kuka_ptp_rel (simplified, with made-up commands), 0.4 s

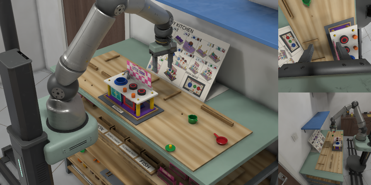R joints 50 27 55 111 -27 56 -61, 497 -50 234, 1 0 -100, -98 20 -1, 62. Torso joints 549. Base. Camera -540 -1154 1094, 53 65 -55, 77 -64 0

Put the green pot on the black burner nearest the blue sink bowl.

PTP_REL {A1 -0.29, A2 9.38, A3 -9.92, A4 -5.74, A5 -4.98, A6 -3.49, A7 2.33}
